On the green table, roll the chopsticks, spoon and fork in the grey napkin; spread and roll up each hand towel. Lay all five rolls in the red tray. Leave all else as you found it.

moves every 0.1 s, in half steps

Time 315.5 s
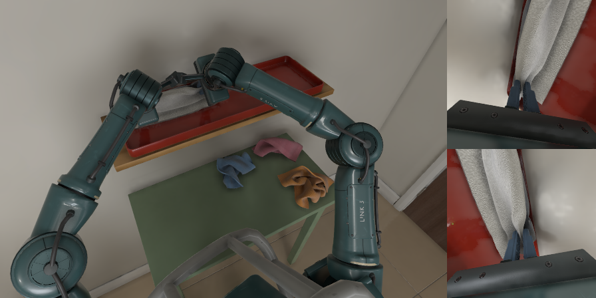C548 R481611405468569565469428562008e563600340 L444611386468569565530572438009e436598284

L500502500
hold
R501502498
R505500489 L504500491
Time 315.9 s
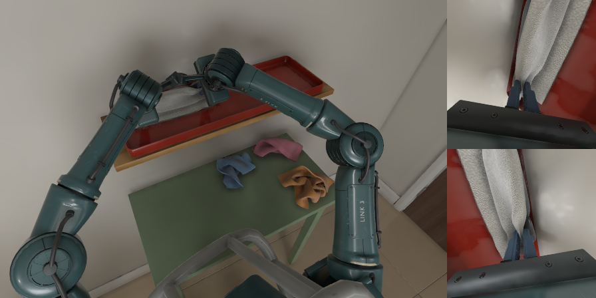C548 R481612404468569565469428562008e563600340 L444611385468569565531572438009e436598284

R509500480e518490491 L510500478e494484481
R514500473e524488490 L514498473e493480478
R515498471 L514498473
R514498473 L515498471498500499500
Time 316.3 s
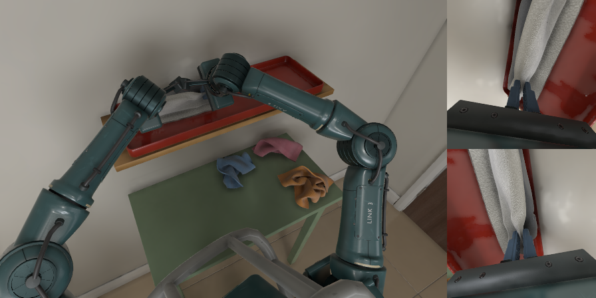C548 R484611399468569565469428562008e568598338 L447611380468569565530572438009e433595279

R515496471 L514496469
R516494470 L516494470
R515494471 L515496471
R508498481 L510498482
